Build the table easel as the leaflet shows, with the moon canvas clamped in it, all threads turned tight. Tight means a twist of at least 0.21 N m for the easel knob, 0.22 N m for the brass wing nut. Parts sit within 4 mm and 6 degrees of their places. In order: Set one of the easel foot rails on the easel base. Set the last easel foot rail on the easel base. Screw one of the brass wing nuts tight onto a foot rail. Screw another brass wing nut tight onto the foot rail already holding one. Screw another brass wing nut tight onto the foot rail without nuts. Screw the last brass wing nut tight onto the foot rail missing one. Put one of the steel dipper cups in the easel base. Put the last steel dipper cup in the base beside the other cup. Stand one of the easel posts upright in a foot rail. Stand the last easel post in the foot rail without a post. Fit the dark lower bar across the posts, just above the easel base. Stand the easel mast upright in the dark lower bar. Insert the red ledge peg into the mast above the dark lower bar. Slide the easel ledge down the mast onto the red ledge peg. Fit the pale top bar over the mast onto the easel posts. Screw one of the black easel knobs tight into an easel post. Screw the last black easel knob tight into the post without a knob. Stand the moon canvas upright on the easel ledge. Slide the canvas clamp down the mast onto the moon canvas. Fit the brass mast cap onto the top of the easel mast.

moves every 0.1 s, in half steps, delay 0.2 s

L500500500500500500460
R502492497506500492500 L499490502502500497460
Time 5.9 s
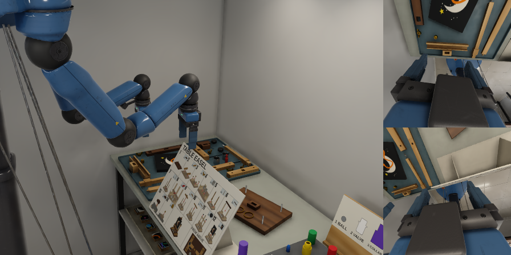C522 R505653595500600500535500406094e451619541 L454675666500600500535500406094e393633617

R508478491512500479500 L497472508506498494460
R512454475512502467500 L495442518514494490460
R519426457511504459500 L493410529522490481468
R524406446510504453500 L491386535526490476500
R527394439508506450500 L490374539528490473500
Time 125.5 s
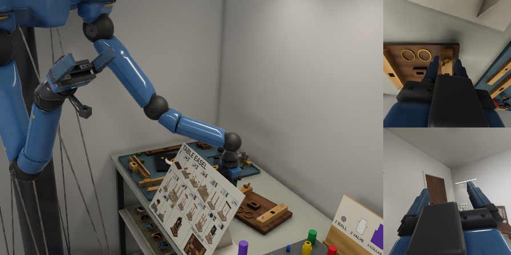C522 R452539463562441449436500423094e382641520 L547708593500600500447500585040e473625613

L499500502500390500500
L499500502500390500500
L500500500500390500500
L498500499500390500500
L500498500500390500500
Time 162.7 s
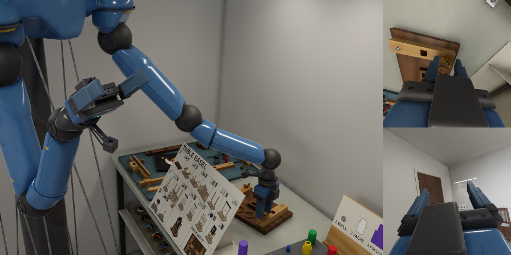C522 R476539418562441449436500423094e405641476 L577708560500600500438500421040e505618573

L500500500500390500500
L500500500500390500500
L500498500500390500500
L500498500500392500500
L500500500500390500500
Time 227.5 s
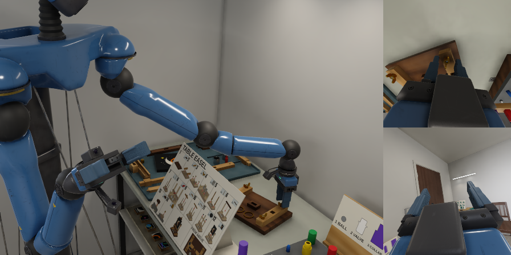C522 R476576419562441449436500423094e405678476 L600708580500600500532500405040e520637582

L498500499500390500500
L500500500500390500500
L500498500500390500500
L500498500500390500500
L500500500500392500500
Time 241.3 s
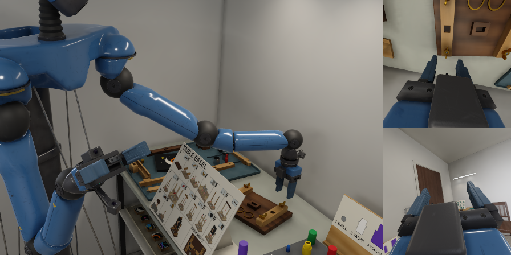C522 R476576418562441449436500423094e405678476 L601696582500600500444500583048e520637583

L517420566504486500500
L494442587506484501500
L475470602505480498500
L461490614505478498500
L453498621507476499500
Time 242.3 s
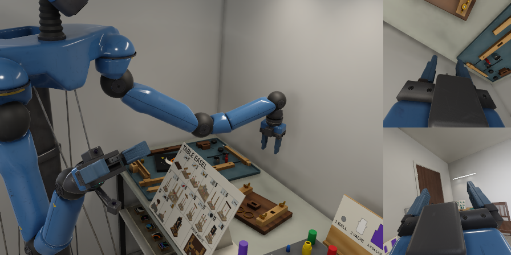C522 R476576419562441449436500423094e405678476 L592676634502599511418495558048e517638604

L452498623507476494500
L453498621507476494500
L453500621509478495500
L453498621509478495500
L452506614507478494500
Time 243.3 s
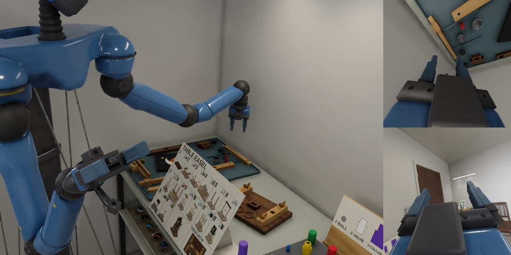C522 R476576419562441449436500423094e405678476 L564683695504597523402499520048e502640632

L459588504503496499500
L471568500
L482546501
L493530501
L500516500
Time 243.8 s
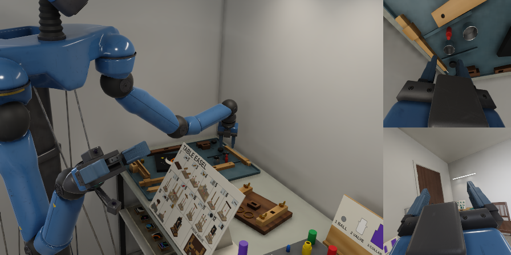C522 R476576419562441449436500423094e405678476 L554706697504597525401500516048e493651629

hold
hold
hold
L500506500
L500516500
L500526500501500498500
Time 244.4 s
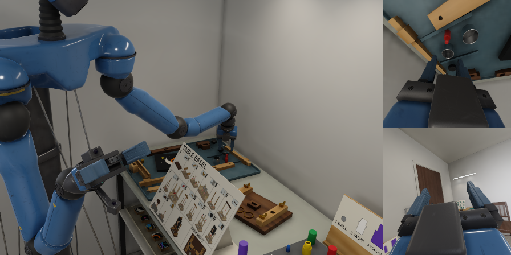C522 R476576419562441449436500423094e405678476 L553709697504597525401500516048e492652629

L502532501
L502528501
L500518500
L500508500
L500502500
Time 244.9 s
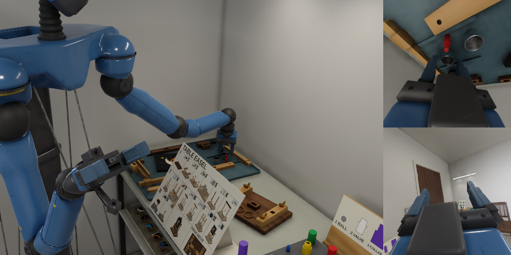C522 R476576419562441449436500423094e405678476 L554715698504597525401500516048e492652629

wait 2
L500500500500500500460
L500500500500500500460
L500498500500500500460
hold
L500500500500500500460
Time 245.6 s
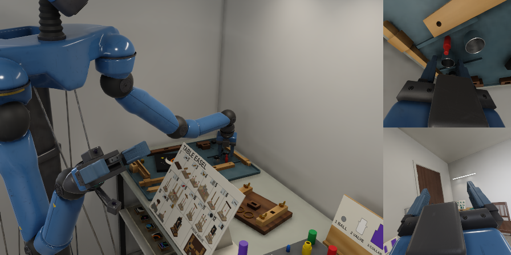C522 R476576419562441449436500423094e405678476 L554717698504597525401500516048e492652629

L500500500500500500468
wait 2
L500496500
L500488500
L500478500
L498466499
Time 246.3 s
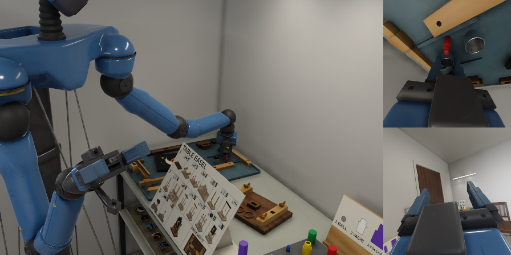C522 R476576419562441449436500423094e405678476 L554717698504597525401500516031e492652629

L498466499
L500476500
L500488500
L499494502
hold
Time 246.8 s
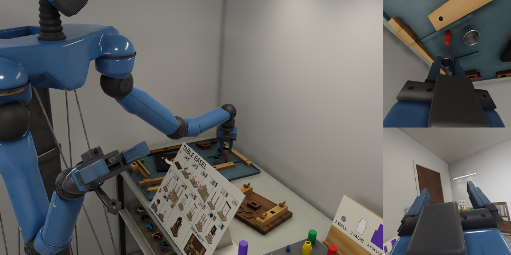C522 R476576418562441449436500423094e405678476 L554710697504597525401500516031e492652629

hold
hold
R498496499 L500496500
R498486499e500486500 L500486500e501486498
R500472500e497470501 L500472500e501470498
R500458500e500460500 L500458500e501460498
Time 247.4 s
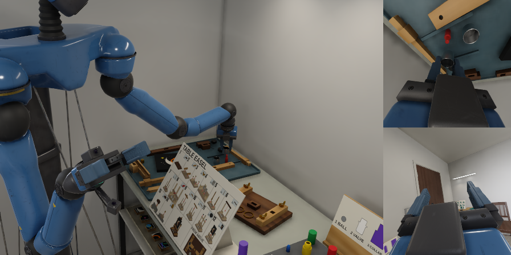C522 R476576419562441449436500423094e406678476 L554709698504597525401500516031e492652629

R498450499e507456494 L498448499e501460498
R498450499e507456494 L498450499e500460500
R500454500e503458497 L498456499e500460500
R500458500e500460500 L500458500e500460500
R499462502e497460501 L500460500e500460500
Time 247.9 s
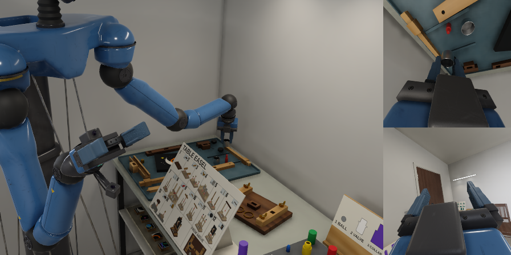C522 R476566418562441449436500423094e407668475 L554698698504597526401500516031e492642629

R497460501e499460502 L500460500e500460500
R498460499e500460500 L500460500e500460500
R500462500e497462501 L500462500e500460500
R500462500e497460501 L500462500e500460500
R500466500e493462506 L500466500e500460500
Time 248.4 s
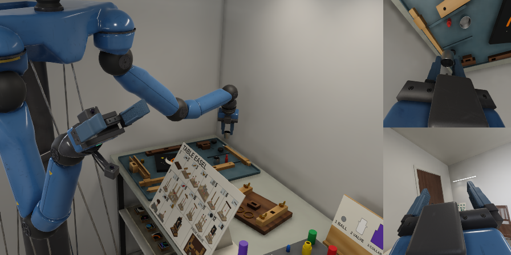C522 R476553419562441449436500423094e407657474 L554686698504597525401500516031e492631629

R500478500e490470509 L500478500e500466500
hold
hold
L500498500
hold
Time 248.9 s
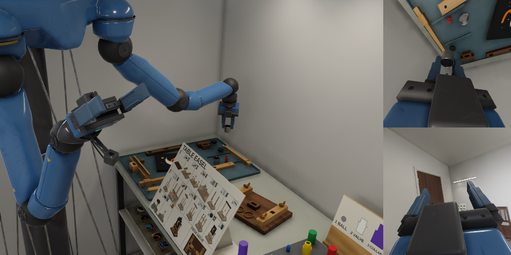C522 R476546419562441449436500423094e405648476 L554679698504597525401500516031e492622629

hold
L505500485500494500500
L508502466498486499500
L517506436496474498500
L527508409495462498500
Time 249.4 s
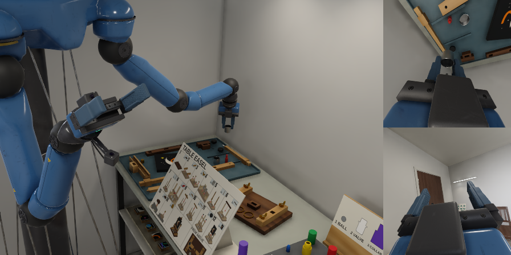C522 R476546419562441449436500423094e406648476 L554679696504597525401500514031e492623628

L531510389492454499500
L535510380492452499500
L536512378494450499500
L534514377494448499500
L532512378496448500500
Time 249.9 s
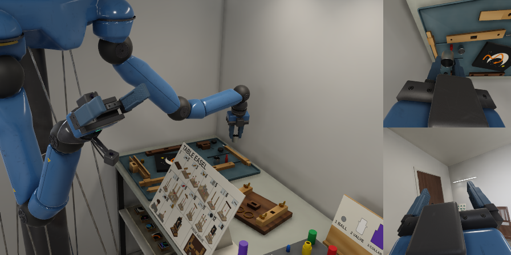C522 R476546419562441449436500423094e406648476 L560681675498598521402502483031e495627617

L527514379496448500500
L517522376497450501500
L506528378497452503500
L497532378498454504500
L491534378499456502500
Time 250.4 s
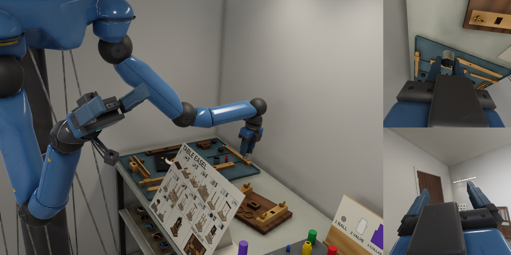C522 R476546419562441449436500423094e406648476 L569686637489598514424500435031e500628603

L488536379501456503500
L488536379500456504500
L489536377500456504500
L490536380502456505500
L490534389502458505500
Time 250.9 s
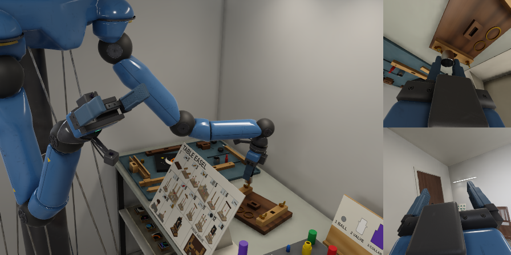C522 R476546419562441449436500423094e406648476 L567696603481598507458499409031e499631590

L492530400502462505500
L493528427503472503500
L496526455502484501500
L498522479500492500500
L500516496
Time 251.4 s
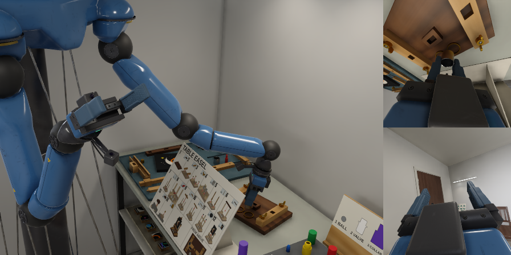C522 R476547418562441449436500423094e406648476 L564706574474597502492500400031e502629579

L500508500
hold
hold
hold
hold
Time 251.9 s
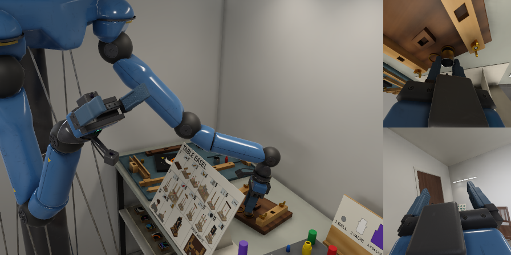C522 R476546419562441449436500423094e406648476 L564710572474597501496500400031e504627578

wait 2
L502500501
hold
L502502501
L500506500
L500508500
L500510500
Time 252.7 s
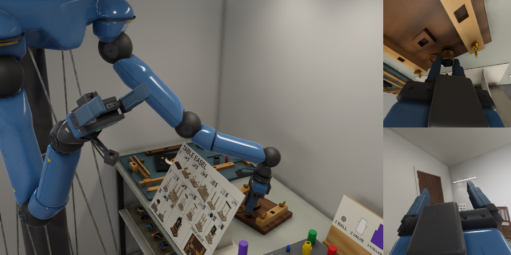C522 R476546419562441449436500423094e406648476 L565710572474597501496500400031e505627578

L500510500
L500510500
L500508500
hold
hold
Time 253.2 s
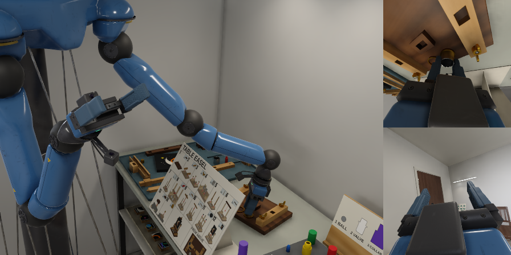C522 R476546419562441449436500423094e406648476 L565712572474597501496500400031e506625578

hold
L502500501
hold
hold
hold
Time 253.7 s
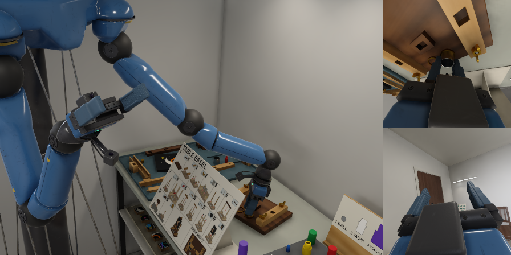C522 R476546419562441449436500423094e406648476 L565712572474597501496500400031e507624578

L500500500
hold
hold
hold
L500500500500500500517
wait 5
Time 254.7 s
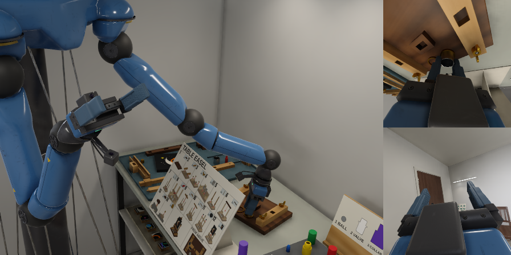C522 R476546419562441449436500423094e406648476 L565712572474597501496500400036e507624578

hold
L500494500
L502486501
L502474505498502499500
L503462512498504499500
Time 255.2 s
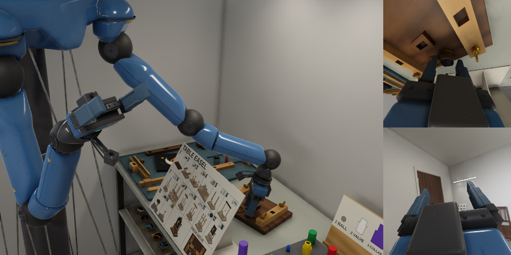C522 R476546419562441449436500423094e406648476 L565712572474597501496500400048e507625578

L504458535499512497500
L501460562499524497500
L499460587497534497500
L500456609496542494500
L500452620496546494500
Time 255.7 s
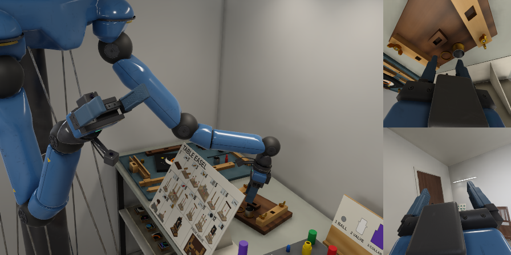C522 R476546418562441449436500423094e406648476 L566703579476597503486499401048e502630581

L500450620498548495500
L498450619500548496500
L498452619501548498500
L494462618501550498500
L490474618502550496500
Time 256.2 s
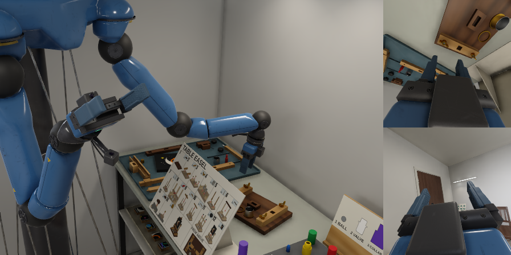C522 R476546419562441449436500423094e406648476 L566689611484598508445498416048e496633593

L478496615503550497500
L464520611503550499500
L456538610504550500500
L452548608506550501500
L451550605506550501500
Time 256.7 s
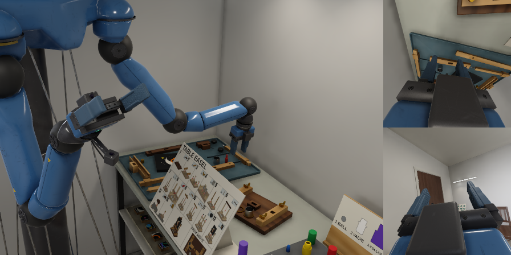C522 R476546419562441449437500423094e406648476 L559687647493598516411501454048e492634604

L451552605506552501500
L455550602506550501500
L456546594508544501500
L464540576508536501500
L477534551505524502500
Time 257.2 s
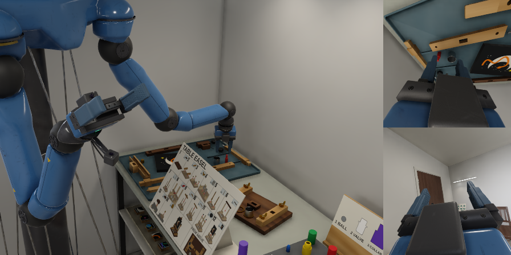C522 R476546419562441449437500423094e406648476 L546701676501597523400501500048e483637613

L491526526502514501500
L497520507
L500514500
hold
hold
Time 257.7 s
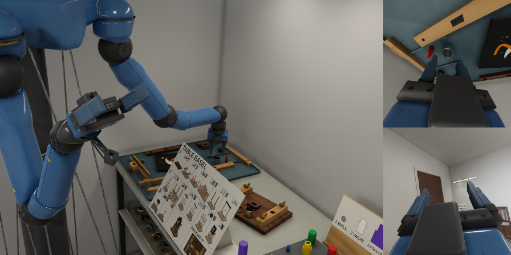C522 R476546419562441449436500423094e406648476 L542709686504597525401500516048e481635619

L498500499
L498506499
L500514500
L503526499
L503534499
L502528501
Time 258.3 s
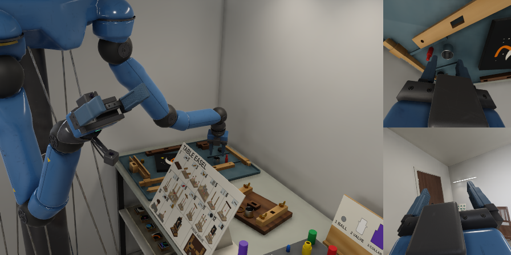C522 R476546419562441449436500423094e406648476 L542710686504597525401500516048e481635619

L502518501503500499500
L500508500
L498502499500500500500
L500498500
hold
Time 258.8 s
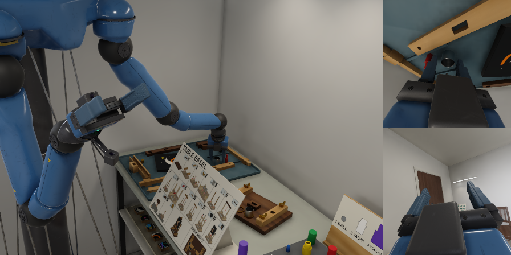C522 R476546419562441449436500423094e406648476 L542717686504596526401500516048e483633620

L500500500500500500460
L500500500500500500460
L500500500500500500460
L500498500500500500462
hold
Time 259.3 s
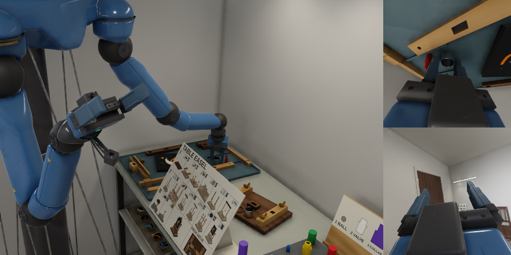C522 R476546419562441449436500423094e406648476 L542717686504596526401500516032e483633620

hold
hold
L500492500
L500482500
R498500499 L500470500
L498460499
